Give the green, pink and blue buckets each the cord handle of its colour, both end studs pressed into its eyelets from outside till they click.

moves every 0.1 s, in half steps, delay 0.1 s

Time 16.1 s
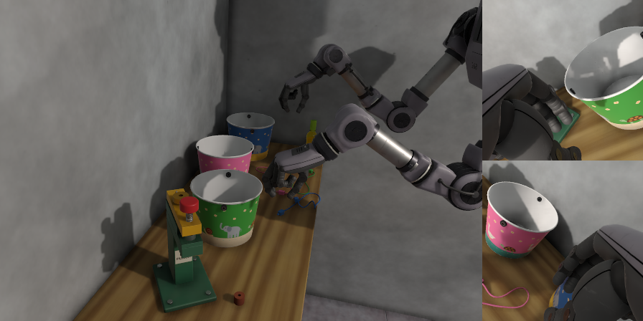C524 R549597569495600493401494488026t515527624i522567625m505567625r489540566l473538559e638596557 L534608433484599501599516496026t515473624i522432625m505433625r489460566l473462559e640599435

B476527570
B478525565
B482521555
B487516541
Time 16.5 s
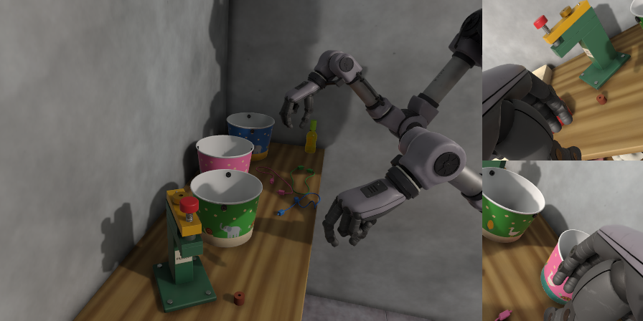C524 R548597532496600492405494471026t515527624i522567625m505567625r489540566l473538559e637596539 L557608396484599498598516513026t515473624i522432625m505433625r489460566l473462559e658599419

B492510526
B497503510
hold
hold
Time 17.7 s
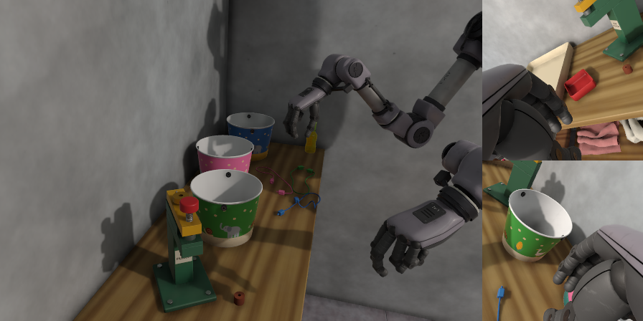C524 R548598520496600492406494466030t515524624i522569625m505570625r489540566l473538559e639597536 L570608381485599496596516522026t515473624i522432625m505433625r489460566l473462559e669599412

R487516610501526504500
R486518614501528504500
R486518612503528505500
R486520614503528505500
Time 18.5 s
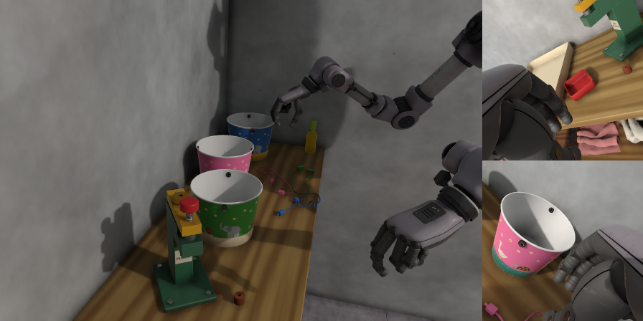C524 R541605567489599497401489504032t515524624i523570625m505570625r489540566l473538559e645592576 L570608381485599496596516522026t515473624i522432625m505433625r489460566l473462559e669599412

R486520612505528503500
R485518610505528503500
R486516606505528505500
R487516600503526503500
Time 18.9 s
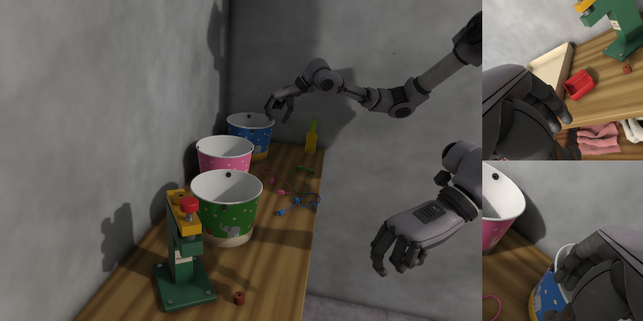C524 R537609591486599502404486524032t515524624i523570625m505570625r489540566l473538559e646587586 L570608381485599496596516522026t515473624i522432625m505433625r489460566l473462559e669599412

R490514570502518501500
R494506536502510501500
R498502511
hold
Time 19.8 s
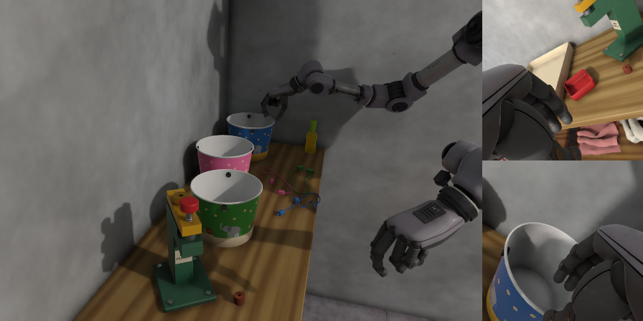C524 R535612604485599505407484534032t515524624i523570625m505570625r489540566l473538559e645585588 L570608381485599496596516522026t515473624i522432625m505433625r489460566l473462559e669599412

R500518500
R500532500
R500542500
R500542500
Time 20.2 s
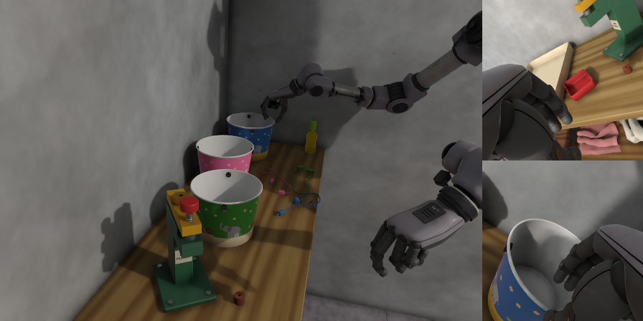C524 R535617604485599505407484534032t515524624i523570625m505570625r489540566l473538559e645586586 L570608381485599496596516522026t515473624i522432625m505433625r489460566l473462559e669599412

R500534500
R500520500
R500510500
hold
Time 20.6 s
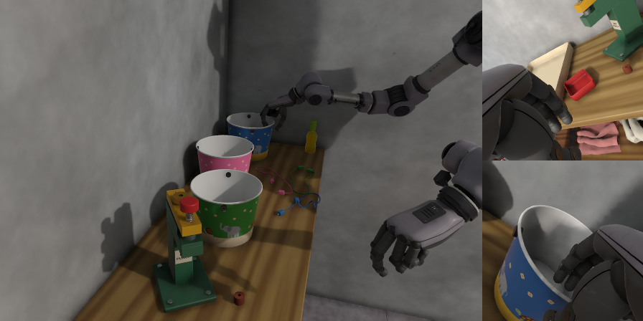C524 R535623604485599505407484534032t515524624i523570625m505570625r489540566l473538559e645588584 L570608381485599496596516522026t515473624i522432625m505433625r489460566l473462559e669599412

R500500500
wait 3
Rt500503500i500499500m500499500
Rt500506500i500496500m500495500
hold
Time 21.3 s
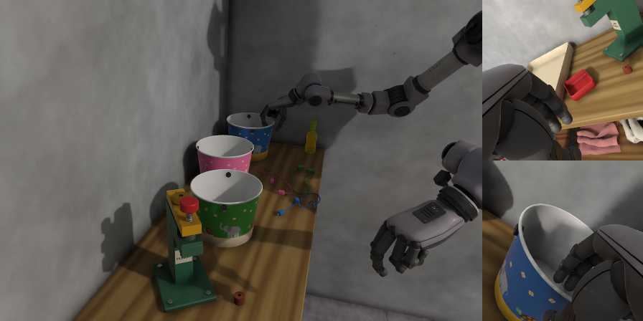C524 R535623604485599505407484534031t515524624i523570625m505570625r489540566l473538559e646588584 L570608381485599496596516522026t515473624i522432625m505433625r489460566l473462559e669599412

Rt500505500i500496500m500495500
Rt500504500i500496500m500495500
Rt500504500i500496500m500495500
Rt500504500i500496500m500495500
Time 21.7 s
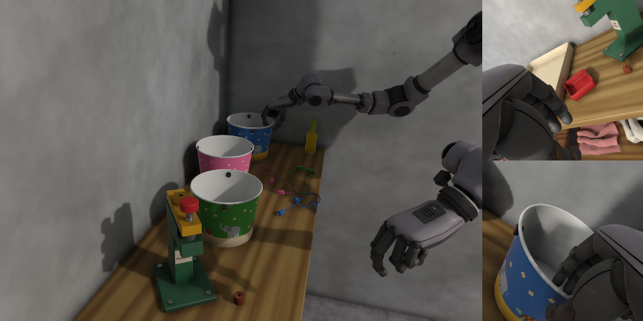C524 R535623604485599505407484534017t515531624i522564625m505562625r489540566l473538559e646588584 L570608381485599496596516522026t515473624i522432625m505433625r489460566l473462559e669599412

Rt500504500i500496500m500495500
Rt500504500i500496500m500495500
Rt500505500i500496500m500495500
Rt500505500i500496500m500495500
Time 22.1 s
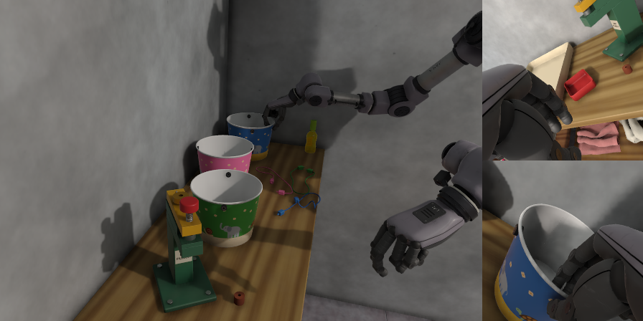C524 R535623604485599505407484534007t515536624i522559625m505556625r489540566l473538559e646588584 L570608381485599496596516522026t515473624i522432625m505433625r489460566l473462559e669599412

Rt500505500i500496500m500495500
Rt500505500i500495500
R499500494500504500500t500501500i500495500m500500499
R495500489500512500500t500503499i500499500m500498499
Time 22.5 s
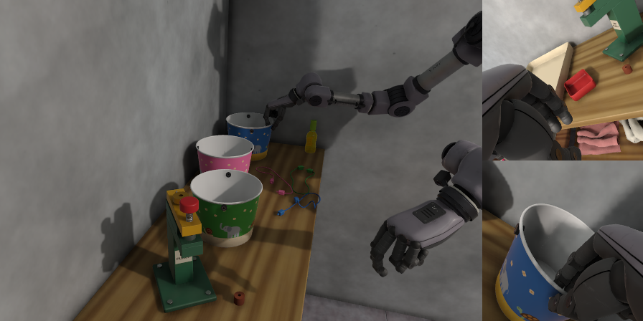C524 R535623604485599506408484535000t515540625i521554625m505553626r489540566l473538559e645588584 L570608381485599496596516522026t515473624i522432625m505433625r489460566l473462559e669599412

R485502473500526500500t501509497i500498499m500495498r500500498l500500499
R478502458500540500500t502515494i500496497m500492496r500500497l500500497
R472502449500550500500t502518493i500494497m500490495r500500497
R467502448500554500500r500500497l500500497
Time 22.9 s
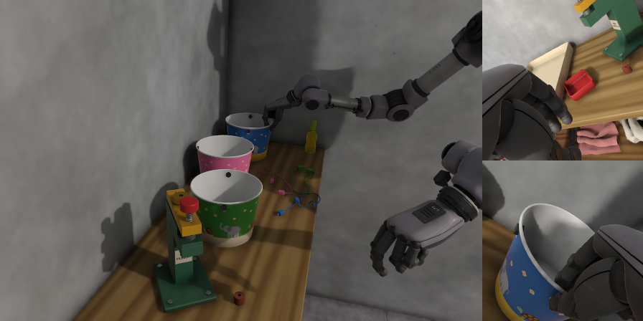C524 R532623599486599508415484550000t515541624i521553625m505552626r489540565l473538558e641590575 L570608381485599496596516522026t515473624i522432625m505433625r489460566l473462559e669599412

R464500451500554500500t502515494i499493497r500500497l500500498
R461500456502552500500m500492496r500500497l500500498
R459500458502552500500r500500497l500500498
R463500464500546500500
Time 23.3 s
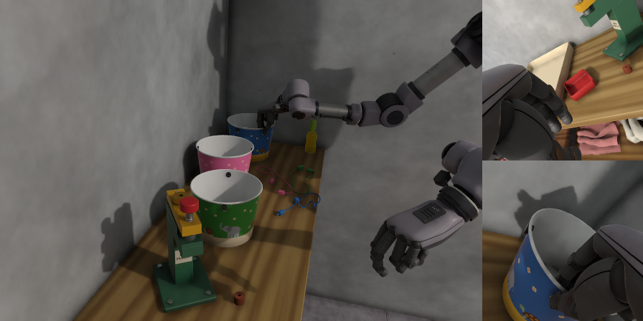C524 R524623588491599513444484581000t515542624i521554625m505551625r489540560l473538555e622584551 L570608381485599496596516522026t515473624i522432625m505433625r489460566l473462559e669599412

R474498475500534500500r500501497l500501498
R487498489502518500500
R495500495
R498500499500502500500r500501499l500501499
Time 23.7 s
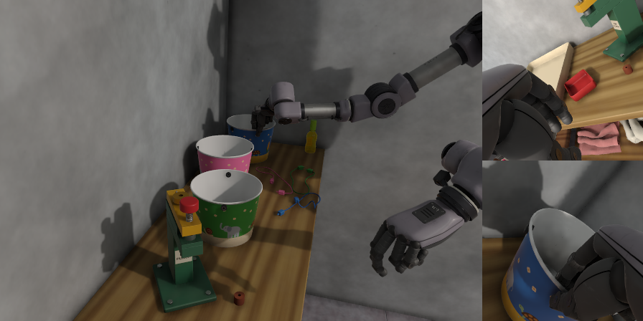C524 R520623584494599515462484591000t515542624i521554625m505551625r488541557l473538553e614576545 L570608381485599496596516522026t515473624i522432625m505433625r489460566l473462559e669599412

hold
hold
Rt501515494r500501499l500501499
hold
R500502502
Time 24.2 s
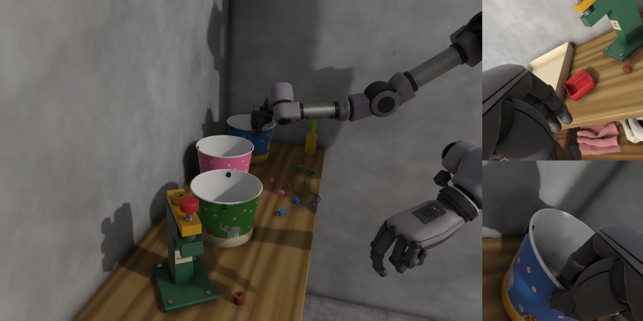C524 R520623584494599515463484591000t515542624i521554625m505551625r488543556l472540551e614576545 L570608381485599496596516522026t515473624i522432625m505433625r489460566l473462559e669599412

hold
R500502502
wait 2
R491500496
R481500490
R483500490
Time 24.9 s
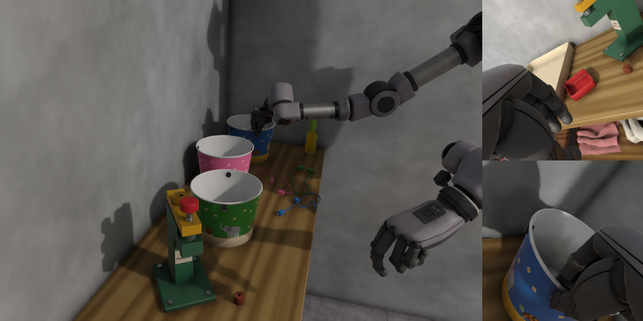C524 R519623583494599515463484591000t515542624i521554625m505551625r488543556l472540551e611573544 L570608381485599496596516522026t515473624i522432625m505433625r489460566l473462559e669599412

hold
hold
hold
R498500500t501512496i500494498m500495498
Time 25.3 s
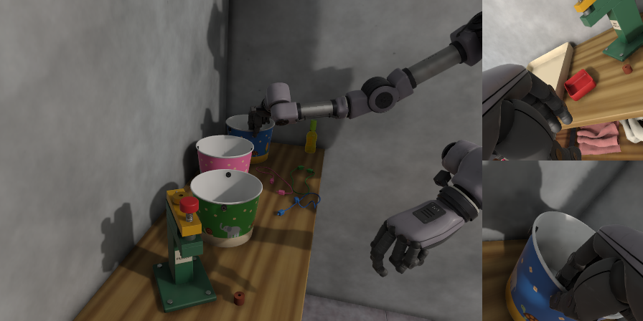C524 R517623582494599515463484591000t515542624i521554625m505551625r488543556l472540551e611572543 L570608381485599496596516522026t515473624i522432625m505433625r489460566l473462559e669599412

Rt500504498i500498499m500498499
Rt500499500i500501500m500501500
hold
Ri500501500m500501500
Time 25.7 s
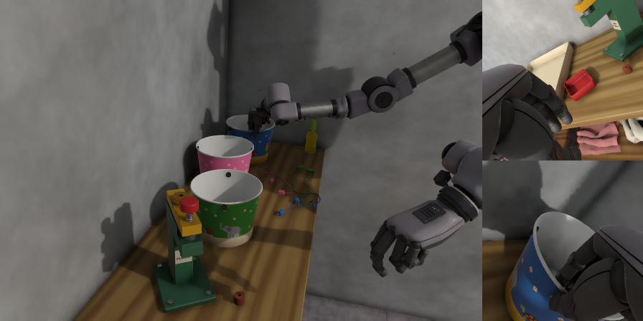C524 R517623582494599515463484591000t515540624i521556625m505552625r488543556l472540551e610572543 L570608381485599496596516522026t515473624i522432625m505433625r489460566l473462559e669599412

Rt500499500i500501500m500501500
Rt500497500i500503500m500503500
Rt500492500i501507500m500508500r500499503l500499502
Rt500490500i501510500m500511500r500498506l501498505
Rt500490500i501511500m500512500r500497507l501498506
Ri501507500r500498506l500499505
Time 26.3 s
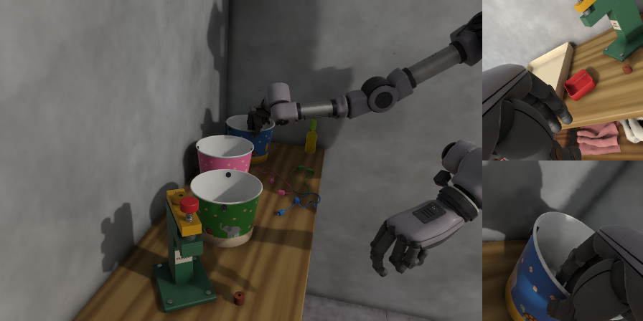C524 R517623582494599515463484591017t515531624i522564625m505562625r488541560l473538554e611572543 L570608381485599496596516522026t515473624i522432625m505433625r489460566l473462559e669599412

Ri500502501r500499504l500500503
Ri500499500l500500502
Rt500499500i500498500
Rr500500501
R500490500
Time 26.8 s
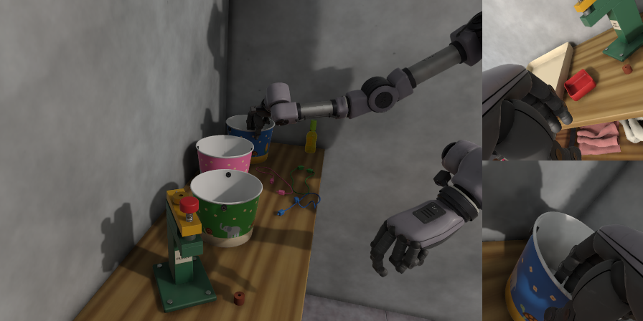C524 R517623582494599515463484591026t515527624i522568625m505567625r489540565l473538559e611572543 L570608381485599496596516522026t515473624i522432625m505433625r489460566l473462559e669599412

R500476500
R500454500
R500438500
R498440500
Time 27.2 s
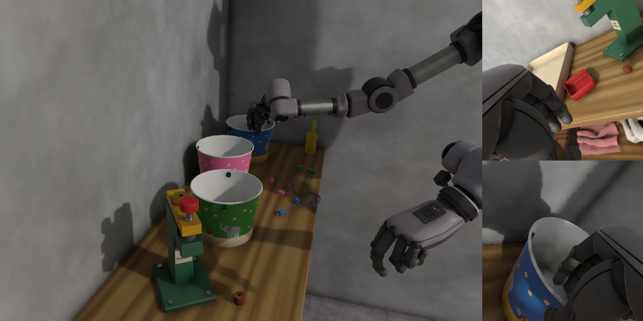C524 R517616582494599515463484591026t515526624i522567625m505567625r489540566l473538559e611573544 L570608381485599496596516522026t515473624i522432625m505433625r489460566l473462559e669599412

R498452500
R500474500
hold
hold
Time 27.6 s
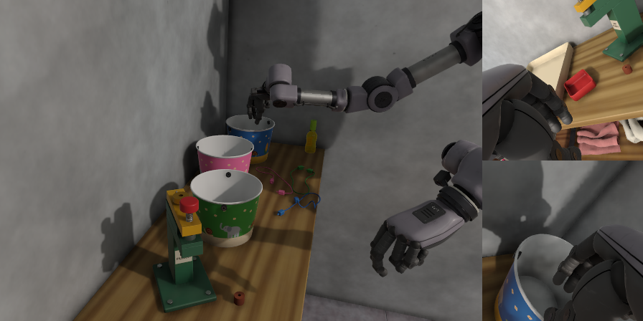C524 R517608582494599515463484591026t515526624i522567625m505567625r489540566l473538559e611572544 L570608381485599496596516522026t515473624i522432625m505433625r489460566l473462559e669599412

hold
B501500500
B506501499
B512502498
B513503498
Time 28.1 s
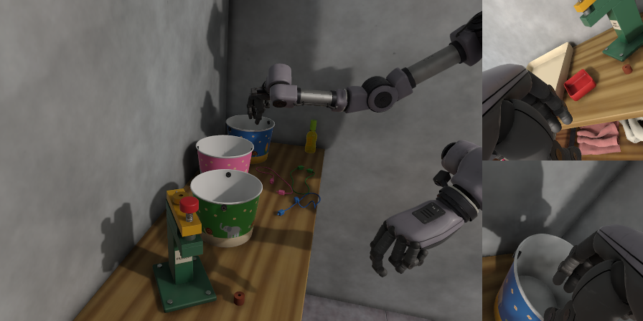C524 R516608582494599515463484591026t515526624i522567625m505567625r489540566l473538559e608572544 L569608381485599496596516521026t515473624i522432625m505433625r489460566l473462559e666599412

hold
hold
hold
hold
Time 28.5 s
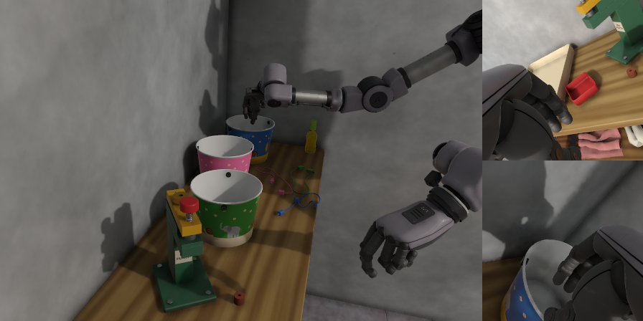C524 R513608581494599515463484591026t515526624i522567625m505567625r489540566l473538559e607572543 L565608380485599496596516521026t515473624i522432625m505433625r489460566l473462559e664599411

hold
hold
hold
R500500490500498500500t500497500i500503500m500503500
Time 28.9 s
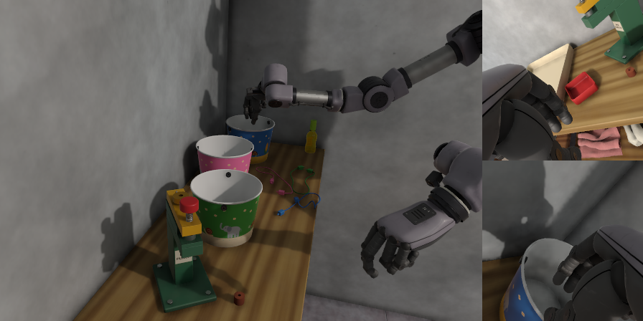C524 R514608581494599515463484591026t515526624i522567625m505567625r489540566l473538559e607572543 L566608380485599496596516521026t515473624i522432625m505433625r489460566l473462559e665599411

R498502474500492500500
R494504442500482500500
R491506412500474500500
R488508388500468500500
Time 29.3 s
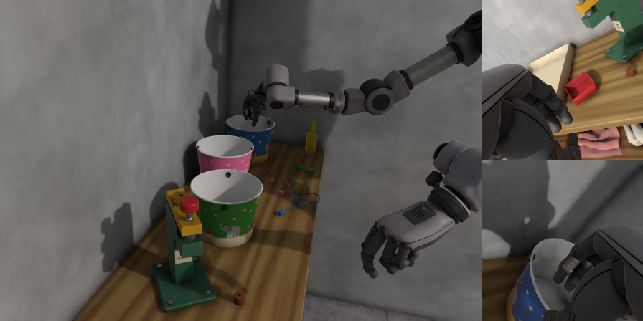C524 R513608573493599514455484588032t515524624i523570625m505570625r489540566l473538559e609576538 L566608380485599496596516521026t515473624i522432625m505433625r489460566l473462559e665599411

R488508381500466500500
R488508381500464500500
R489508383500464500500
R490506387498466500500
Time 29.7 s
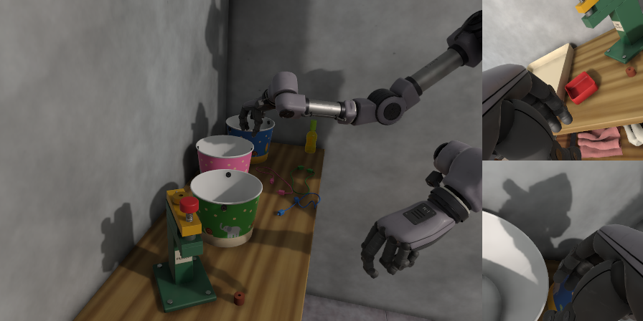C524 R511610551490599513437484576032t515523624i523570625m505570625r489540566l473538559e613579529 L566608380485599496596516521026t515473624i522432625m505433625r489460566l473462559e665599411

R491506399498470500500
R493504428500478500500
R495504462500488500500
R497502486
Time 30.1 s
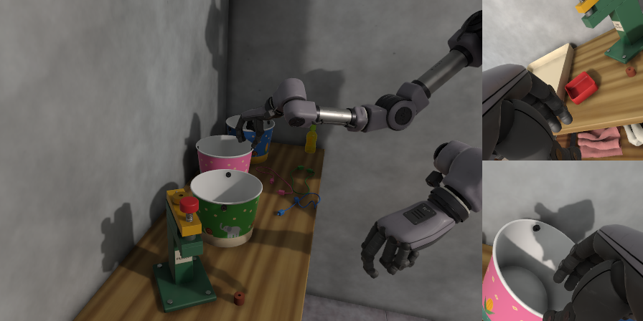C524 R510611530487599510422484561032t515523624i523570625m505570625r489540566l473538559e615579519 L566608380485599496596516521026t515473624i522432625m505433625r489460566l473462559e665599411

hold
hold
R500500500
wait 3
R500498498
hold
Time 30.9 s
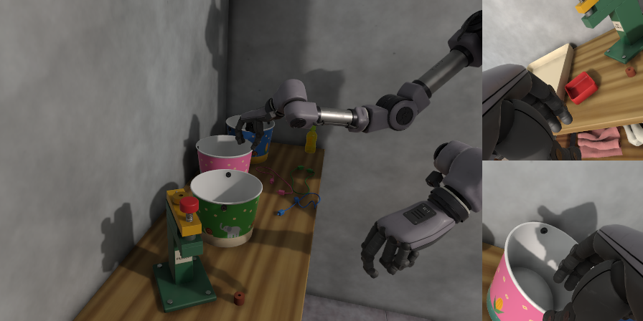C524 R509611528487599510421484559032t515523624i523570625m505570625r489540566l473538559e615579519 L566608380485599496596516521026t515473624i522432625m505433625r489460566l473462559e665599411

hold
hold
R500508500
R500518500
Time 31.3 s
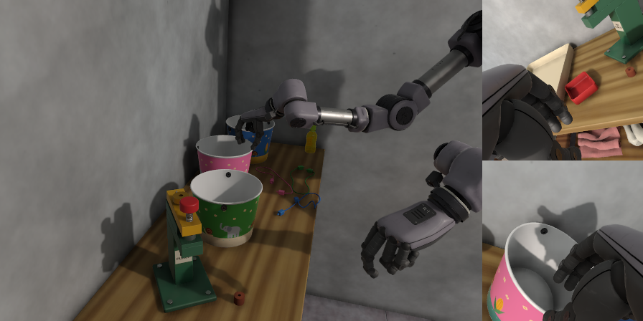C524 R509611528487599510421484559032t515523624i523570625m505570625r489540566l473538559e615579518 L566608380485599496596516521026t515473624i522432625m505433625r489460566l473462559e665599411

R500532502
R500542502
R500542500
R500532500
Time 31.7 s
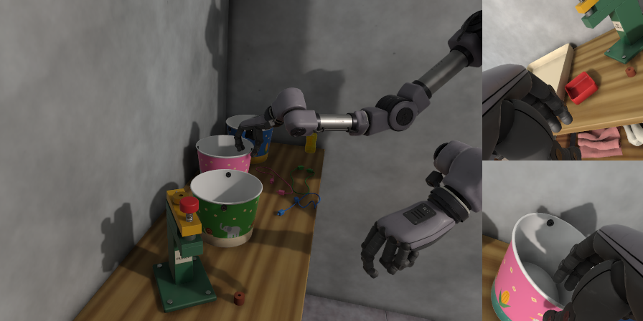C524 R509619528487599510421484559032t515523624i523570625m505570625r489540566l473538559e616579519 L566608380485599496596516521026t515473624i522432625m505433625r489460566l473462559e665599411

R500520500
R500512500
hold
hold
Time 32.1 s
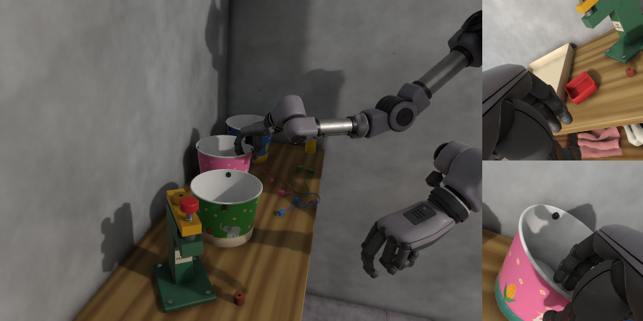C524 R509623528487599510421484559032t515523624i523570625m505570625r489540566l473538559e616580519 L566608380485599496596516521026t515473624i522432625m505433625r489460566l473462559e665599411

hold
Rt500504500i500497500m500497500
Rt500506500i500496500m500495500
Ri500496500
Rt500505500i500496500m500495500
Rt500504500i500496500m500495500
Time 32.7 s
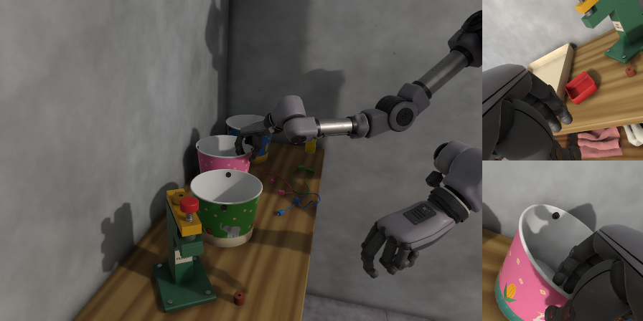C524 R509623528487599510421484559022t515529624i522566625m505566625r489540566l473538559e616580519 L566608380485599496596516521026t515473624i522432625m505433625r489460566l473462559e665599411

Rt500504500i500496500m500495500
Rt500504500i500496500m500495500
Rt500504500i500496500m500495500
Rt500504500i500496500m500495500
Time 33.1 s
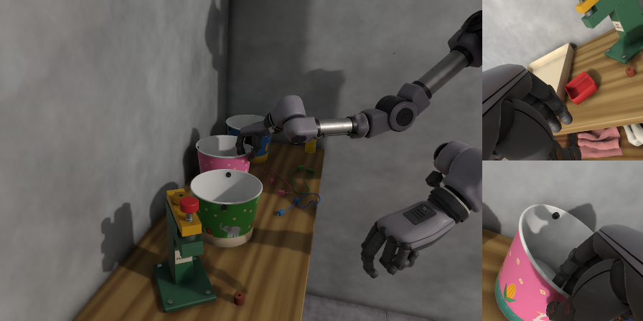C524 R509622528487599510421484559010t515535624i522561625m505558625r489540566l473538559e616580519 L566608380485599496596516521026t515473624i522432625m505433625r489460566l473462559e665599411

Rt500505500i500495500m500495500
Rt500505500i500495500m500495500
Rt500505500i500495500m500495500
Rt500505500i500495500
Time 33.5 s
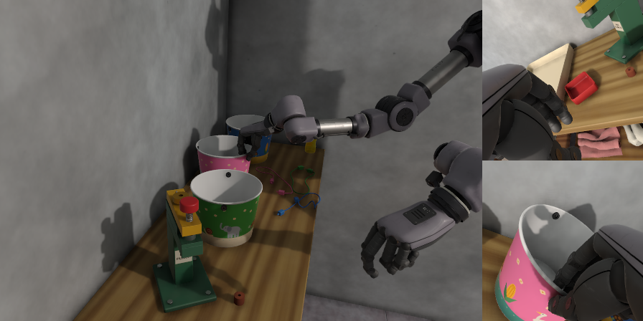C524 R509622528487599510421484559000t515539625i521555625m505553626r489540566l473538559e616580519 L566608380485599496596516521026t515473624i522432625m505433625r489460566l473462559e665599411

Rt500504499i500499500m500498499
Rt501510496i500497498m500496497r500501498l500500499
Rt502516493i500495497m500493495r500500497l500500497
R500500502500498500500t502516493i499494497m500492495r500500497
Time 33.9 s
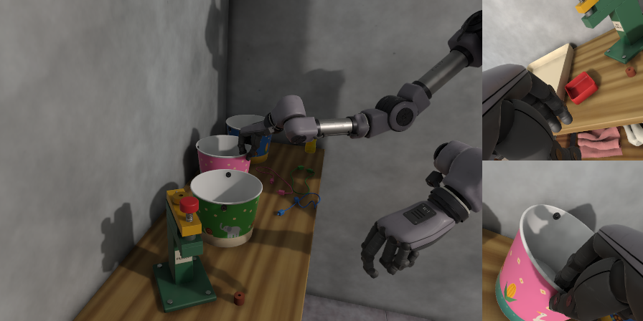C524 R509623528487599510421484559000t515542624i521553625m505553625r489540564l473538558e616580519 L566608380485599496596516521026t515473624i522432625m505433625r489460566l473462559e665599411

R503500503500494500500t502515494i499493497m500491496r500500497l500500498
R507500511500484500500r500500497l500500498
R513500520500470500500r500500497l500500498
R517502529500460500500r500500497l500500498
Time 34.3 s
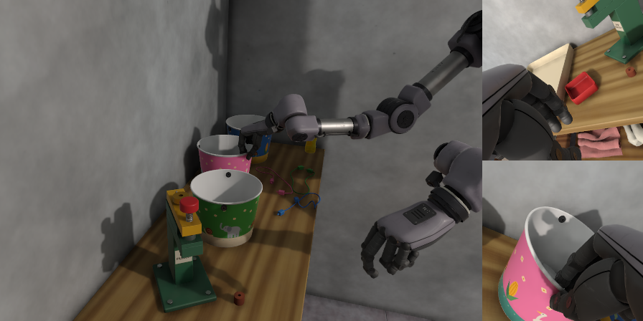C524 R511622530486599508414484549000t515542624i521553625m505552625r489540560l473538555e619584522 L565608380485599496596516521026t515473624i522432625m505433625r489460566l473462559e665599411

R516502533500454500500
R512500532500452500500m500493496r500501498l500501498
R510498533500452500500
R508498535500452500500
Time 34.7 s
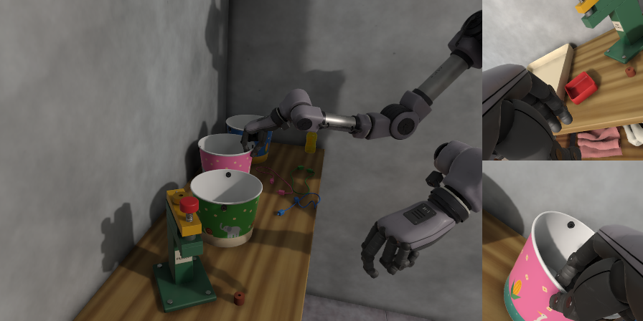C524 R513623537484599503403484518000t515542624i521554625m505551625r488541558l473539553e625590533 L566608380485599496596516521026t515473624i522432625m505433625r489460566l473462559e665599411

R506500535500452500500i499491497m500494497r500501498l500501499
R502500534500452500500
R500498533498452499500
R496498536498450499500
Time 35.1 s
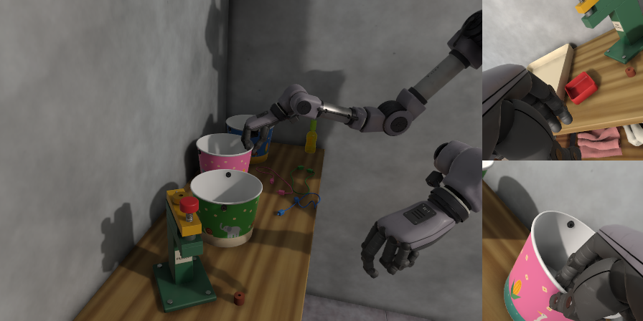C524 R514622544484599498403484483000t515542624i521554625m505551625r488542556l472539552e624590546 L566608380485599496596516521026t515473624i522432625m505433625r489460566l473462559e665599411

R494500534500452500500
R492500535500452500500
R489500533500450498500
R485498532500452498500
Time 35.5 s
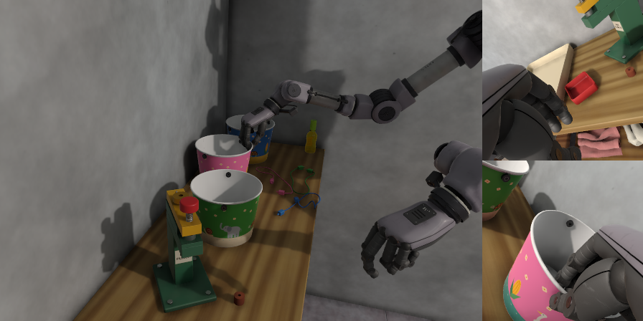C524 R512623550486599493413484454000t515542624i521554625m505551625r488542556l472539552e620585555 L566608380485599496596516521026t515473624i522432625m505433625r489460566l473462559e665599411

R483500531498454500500
R487500524498464500500
R493498514500478500500
R497500505500488500500
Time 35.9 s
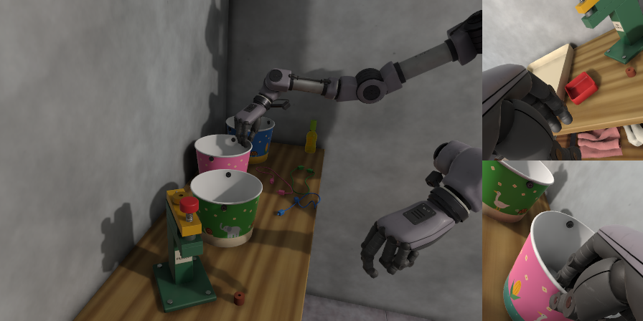C524 R509622556489599489431484430000t515542624i521554625m505551625r488542556l472539552e606567560 L565608380484599496596516521026t515473624i522432625m505433625r489460566l473462559e665599411

hold
R500500500
hold
hold
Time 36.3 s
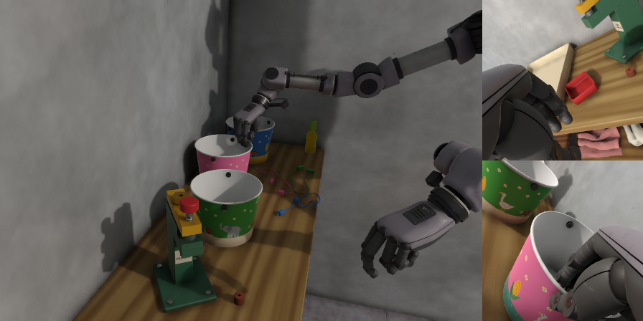C524 R509622556489599488432484428000t515542624i521554625m505551625r488542556l472539552e605565560 L566608380485599496596516521026t515473624i522432625m505433625r489460566l473462559e665599411

Rt500508497i500496498m500497498
Rt500501500i500501500m500499500
Rt500499500m500501500
hold
Rt500500499i500501500m500501500
Rt500499500m500501500
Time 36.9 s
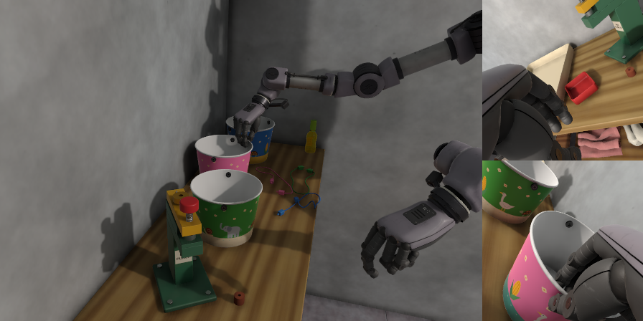C524 R509622556489599488432484428000t515540624i521556625m505553625r488542556l472539552e605565560 L566608380485599496596516521026t515473624i522432625m505433625r489460566l473462559e665599411

Rt500495500i501505500m500505500r500500501
Rt500491500i501508500m500509500r500499505l500499504
Rt500489500i501510500m500512500r500499505
Rt500491500m500510500r500499505l500499505
Rr500499505l500499504
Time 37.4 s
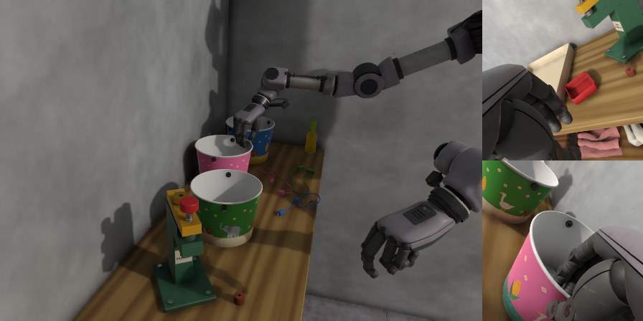C524 R509622556489599488432484428019t515530624i522565625m505563625r488541560l473539555e605565560 L566608380485599496596516521026t515473624i522432625m505433625r489460566l473462559e665599411

Rr500499505l500499503
hold
Rl500500501
hold
